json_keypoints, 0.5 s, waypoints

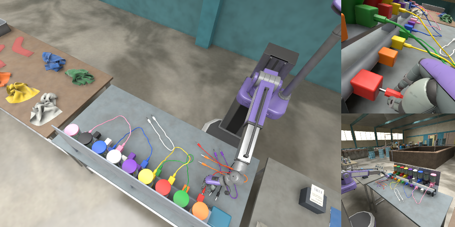R 818 -17 56, 44 0 -90, 1 -100 1, 0, tips 18 40 123, 16 65 123, 7 33 70, -8 29 63, -17 31 56. Base. Camera 1201 -124 1309, -50 -26 -83, -53 85 6
{"arm": {"points": [764.4, -16.4, 163.2, 817.5, -6.6, 55.5, 817.7, -26.6, 55.7], "thumb": [17.9, 40.0, 122.8], "index": [15.8, 65.2, 122.7], "middle": [7.4, 32.8, 70.1], "ring": [-8.0, 28.6, 63.3], "little": [-17.3, 30.7, 56.0]}, "base": [0.0, 0.0, 0.000]}

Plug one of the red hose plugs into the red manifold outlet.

{"arm": {"points": [737.1, -23.7, 153.1, 803.0, -11.4, 53.1, 803.8, -31.4, 53.2], "thumb": [14.9, 46.0, 121.0], "index": [15.5, 61.5, 122.5], "middle": [6.7, 33.7, 78.6], "ring": [-8.8, 29.2, 69.1], "little": [-17.1, 31.6, 64.0]}, "base": [-0.1, 0.0, 0.000]}
